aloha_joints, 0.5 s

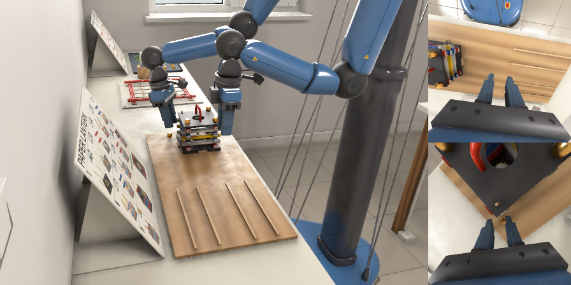R joints -5 29 51 8 -92 35, 549 -143 66, -21 12 -97, 50 87 0, 27. L joints -11 3 109 0 -110 10, 445 143 169, 2 -1 -100, 2 100 -1, 27. Torso joints 805. Base. Camera 721 1027 611, -24 -85 -47, -97 25 3
[-0.196, 0.056, 1.896, 0.005, -1.928, 0.174, 0.28, -0.087, 0.514, 0.895, 0.138, -1.612, 0.603, 0.29, 0.805, 0.000, 0.000, 0.000]

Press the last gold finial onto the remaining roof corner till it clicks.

[-0.008, 0.072, 1.880, -0.004, -1.956, 0.007, 0.28, -0.095, 0.542, 0.813, 0.143, -1.552, 0.603, 0.29, 0.805, 0.000, 0.000, 0.000]
